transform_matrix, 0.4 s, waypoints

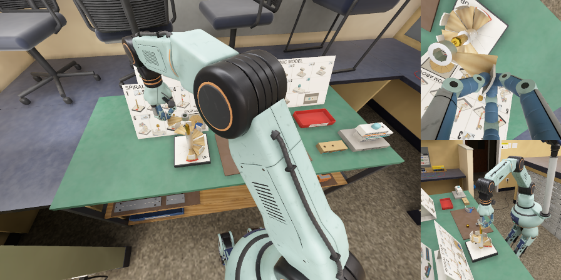R 500 325 283, -2 -1 -100, -8 100 -1, 0, tips 0 -9 146, 5 4 145, -5 4 146. Base. Camera 44 201 726, 58 -8 -81, -13 -99 0
matrix: -0.997 -0.080 -0.024 0.500 -0.079 0.997 -0.012 0.325 0.025 -0.010 -1.000 0.283; gripper: 0.000; thumb: 0.000 -0.009 0.146; index: 0.005 0.004 0.145; middle: -0.005 0.004 0.146
base: 0.000 0.000 0.000

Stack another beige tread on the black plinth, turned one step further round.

matrix: -0.999 0.043 0.006 0.501 0.043 0.999 -0.023 0.325 -0.007 -0.022 -1.000 0.266; gripper: 0.029; thumb: 0.000 0.016 0.130; index: -0.021 -0.013 0.122; middle: 0.024 -0.014 0.120
